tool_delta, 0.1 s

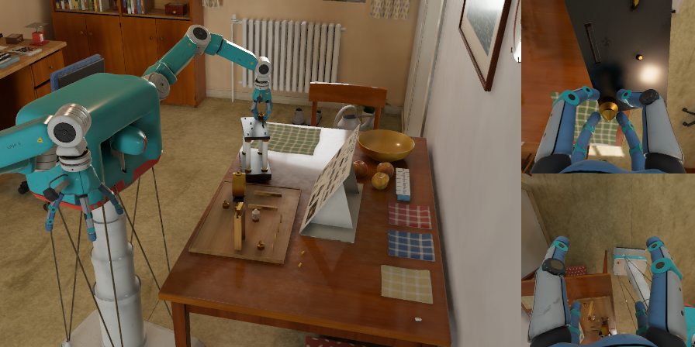R -362 638 959, -1 100 0, -45 -1 89, 126, tips 0 -73 123, 72 0 123, 0 72 123, -72 0 123. L 17 884 2119, -1 100 0, -79 -1 -62, 37, tips 0 25 123, 25 0 123, 0 -25 123, -26 0 123. Base. Camera 1847, 1 48 88, 100 -2 0

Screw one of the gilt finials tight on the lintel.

L500500498500500443501t500499500i500500500m500499500r500500500
